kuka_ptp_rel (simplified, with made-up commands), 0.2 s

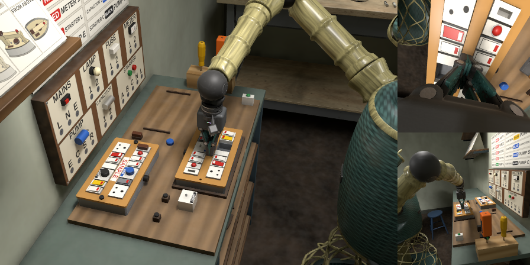R joints 124 30 66 117 -66 -72 -14, 601 -8 80, 0 0 -100, 100 2 0, 0. Torso joints 468. Camera 329 1011 965, 23 -75 -62, -96 -29 -1

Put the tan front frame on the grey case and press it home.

PTP_REL {A1 0.75, A2 0.00, A3 0.83, A4 -0.82, A5 1.58, A6 -1.24, A7 -0.78}
